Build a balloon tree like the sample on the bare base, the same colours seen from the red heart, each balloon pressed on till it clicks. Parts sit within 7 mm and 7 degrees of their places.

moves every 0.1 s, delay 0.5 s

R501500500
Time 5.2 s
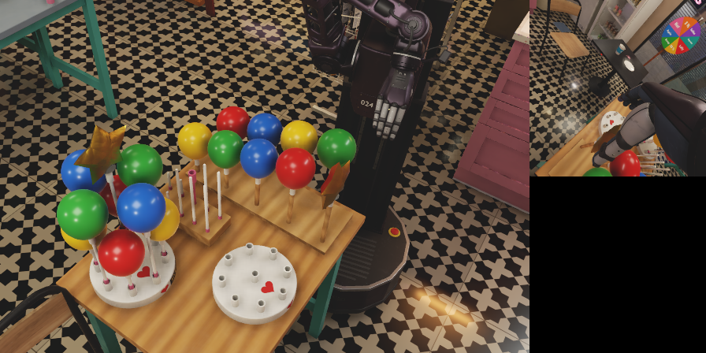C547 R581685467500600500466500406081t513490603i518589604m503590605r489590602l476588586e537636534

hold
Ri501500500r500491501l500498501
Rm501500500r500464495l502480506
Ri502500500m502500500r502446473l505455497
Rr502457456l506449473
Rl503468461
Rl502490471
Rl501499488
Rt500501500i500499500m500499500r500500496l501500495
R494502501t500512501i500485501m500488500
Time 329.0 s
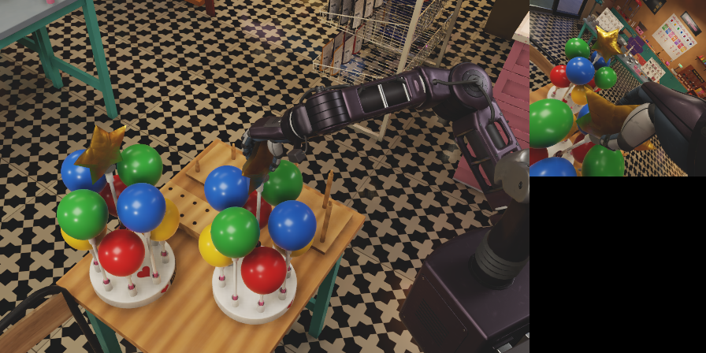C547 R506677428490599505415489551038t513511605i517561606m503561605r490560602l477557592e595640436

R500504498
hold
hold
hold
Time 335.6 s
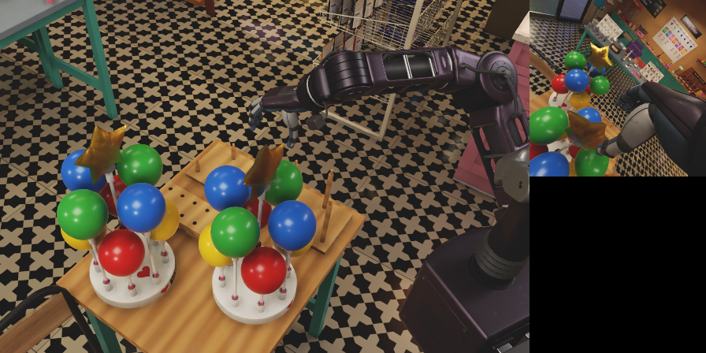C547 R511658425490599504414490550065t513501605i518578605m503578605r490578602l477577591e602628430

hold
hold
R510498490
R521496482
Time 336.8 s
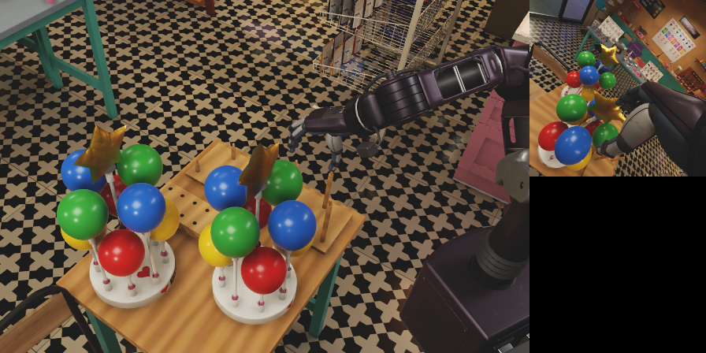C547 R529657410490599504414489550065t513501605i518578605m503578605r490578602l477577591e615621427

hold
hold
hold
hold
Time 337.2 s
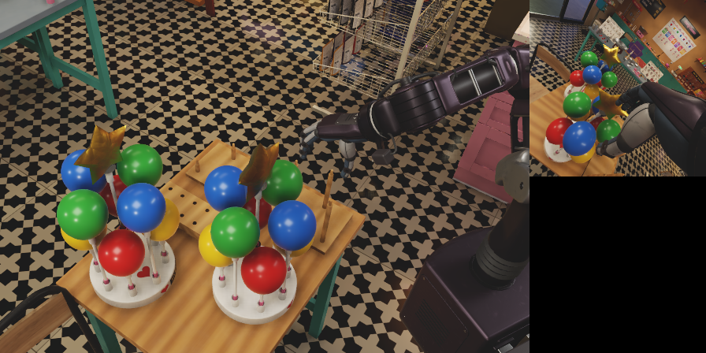C547 R534656406490599504414490550065t513501605i518578605m503578605r490578602l477577591e618619425

hold
hold
hold
hold
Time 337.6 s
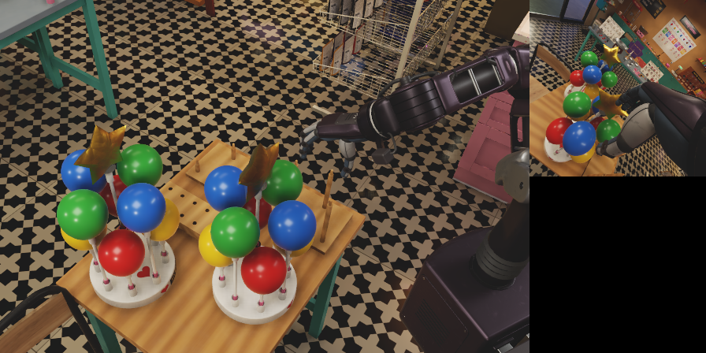C547 R534656406490599504414490550065t513501605i518578605m503578605r490578602l477577591e618619425

hold
hold
hold
hold
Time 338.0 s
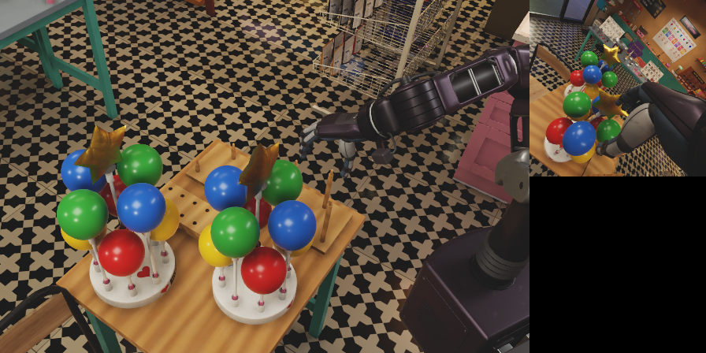C547 R534656406490599504414490550065t513501605i518578605m503578605r490578602l477577591e618619425

done
